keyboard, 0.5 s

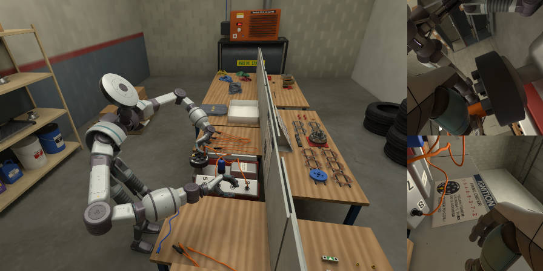R 132 910 894, 87 48 -11, 37 -49 79, 35, tips 21 30 153, 34 85 154, 9 85 154. L -35 979 1360, 30 17 -94, 94 12 32, 6, tips 20 -46 152, 32 -72 155, 8 -71 155. Base. Camera 1148, -2 52 85, 100 4 0

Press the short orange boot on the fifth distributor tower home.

L> d1 f3 w1 j1 x6
